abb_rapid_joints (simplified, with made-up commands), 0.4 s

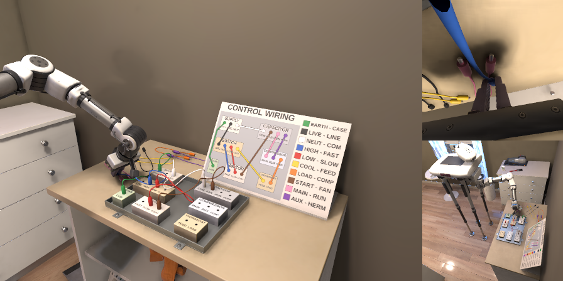R joints -24 100 124 101 -80 -90 21, 722 -16 19, 8 61 -79, -99 13 0, 12. Torso joints 674. Base. Camera 90 -835 560, 78 49 -39, 53 -85 1
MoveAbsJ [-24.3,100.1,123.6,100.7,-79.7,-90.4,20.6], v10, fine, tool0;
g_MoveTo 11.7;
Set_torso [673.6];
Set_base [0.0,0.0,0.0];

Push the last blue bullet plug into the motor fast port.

MoveAbsJ [-24.9,101.4,122.4,101.8,-80.6,-91.2,20.8], v20, fine, tool0;
g_MoveTo 0.2;
Set_base [0.1,-0.1,0.0];
